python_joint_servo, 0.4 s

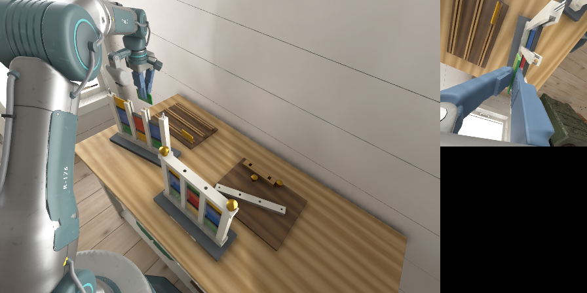R joints -35 41 68 1 71 -60, 575 385 1016, -1 1 -100, -100 -9 1, 3. Torso joints 144. Base. Camera 141 -202 1500, 60 32 -73, 56 -82 11
arm.servo_j([-0.611, 0.718, 1.180, 0.012, 1.247, -1.052])
arm.gripper.move(0.003)
torso.move(0.144)
base.move(0.000, 0.000, 0.000)

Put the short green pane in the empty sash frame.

arm.servo_j([-0.652, 0.617, 1.270, 0.017, 1.266, -1.043])
arm.gripper.move(0.000)
